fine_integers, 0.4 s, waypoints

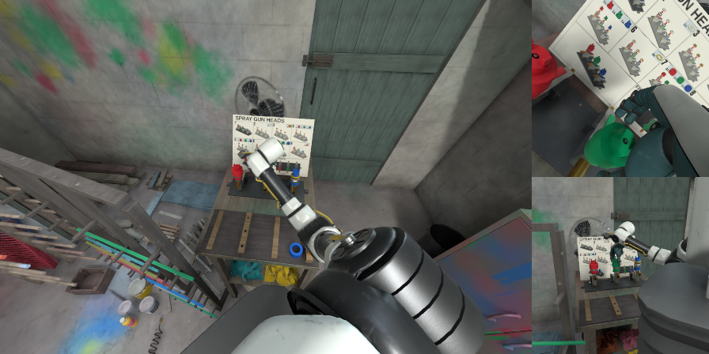R 516 -437 967, -1 -1 -100, 81 -59 0, 67, tips 15 7 124, 24 89 126, 7 88 125, -10 40 66, -22 39 59. Base. Head -40 45. Camera 55 -56 1538, 54 -45 -71, -64 -77 0
51551,-43689,96679,27993,14224,-149,6689,1518,659,12446,2370,8890,12572,654,8807,12542,-984,3996,6601,-2163,3860,5912,0,0,0,-6931,7904

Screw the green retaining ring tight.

51495,-43675,96704,22766,21640,-50,5683,1519,1290,12447,2366,8319,12569,650,8269,12542,-990,4037,6549,-2066,3957,5911,-14,11,3,-6925,7904
